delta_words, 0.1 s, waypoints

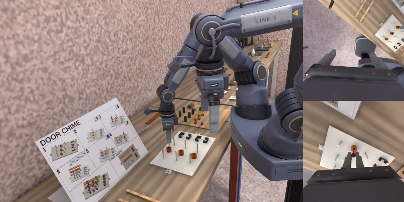R 27 584 954, 0 100 0, 1 0 100, 12. L 127 293 577, 0 100 0, 2 0 100, 110. Base. Camera 651, -3 38 93, 100 9 0

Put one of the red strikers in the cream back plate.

R left 4 down 27 away 1 cw 1 close 12 L right 0 tipaway 0 B500500501
